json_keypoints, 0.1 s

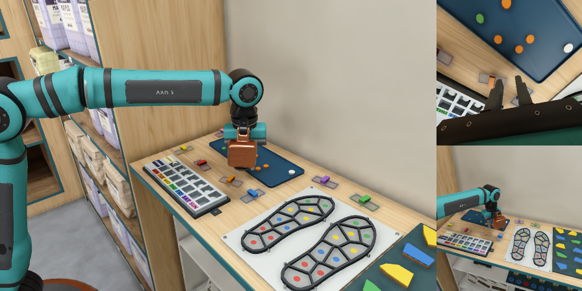R 749 -211 53, 0 0 -100, 82 -58 0, 25. Camera 327 -867 523, 41 79 -46, 87 -49 -7
{"arm": {"points": [749.1, -210.6, 172.9, 730.9, -198.0, 52.8, 767.4, -223.8, 52.9]}}

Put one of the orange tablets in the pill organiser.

{"arm": {"points": [803.7, -196.9, 168.0, 789.3, -179.9, 48.0, 817.6, -214.4, 48.0]}}
